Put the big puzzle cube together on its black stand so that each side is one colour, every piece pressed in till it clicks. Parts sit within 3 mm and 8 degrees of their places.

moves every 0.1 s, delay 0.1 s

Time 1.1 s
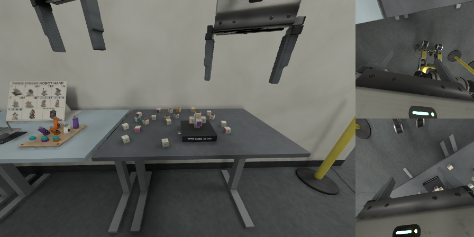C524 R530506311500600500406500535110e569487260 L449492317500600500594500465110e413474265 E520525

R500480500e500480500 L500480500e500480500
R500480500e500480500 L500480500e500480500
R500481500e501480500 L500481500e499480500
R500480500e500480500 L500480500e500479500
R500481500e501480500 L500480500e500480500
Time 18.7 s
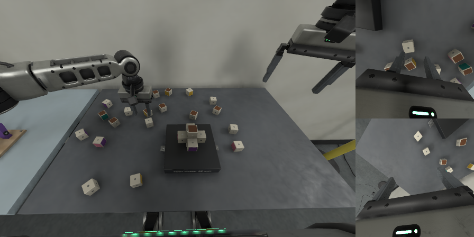C548 R578545322500600500411500546110e619501263 L461592338500600500400500502050e407530295 E498549

L522503503501508499500
L510502501
hold
L500500500500500500500
hold
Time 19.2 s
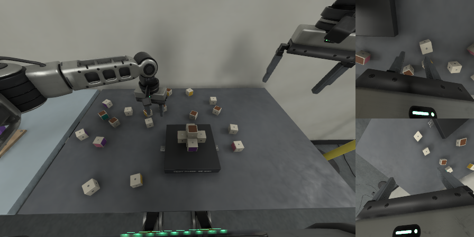C548 R578545322500600500411500546110e619501263 L475594340500600500402500518050e415532299 E498549

L500497501
L500485501
L500470503
L501456510
L502449518e513473505
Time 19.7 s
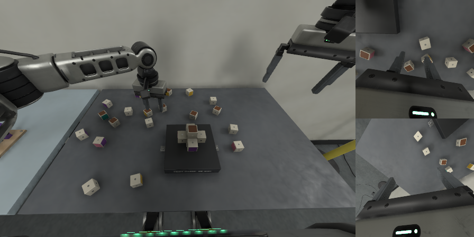C548 R578545322500600500411500546110e619501263 L475585341500600500402500519050e415529299 E498549

L504457528e522476507
L505471534e530484509
L504487530
L502496522
L500500511
